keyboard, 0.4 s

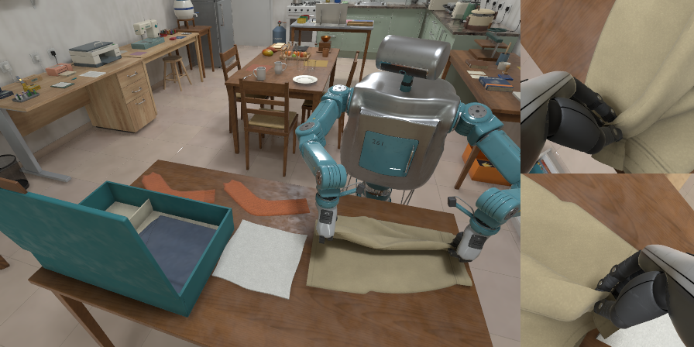R 196 695 610, 16 87 47, -27 50 -82, 0, tips 15 44 122, 25 55 125, 5 57 125. L 584 725 564, 19 79 59, 25 -62 75, 0, tips 17 -42 123, 22 -56 126, 3 -50 123. Base. Camera 1592, -1 60 80, 100 2 0

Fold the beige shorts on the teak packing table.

R> a6 w10 e1 L> a7 w2 e1 B 3 -3 1.1
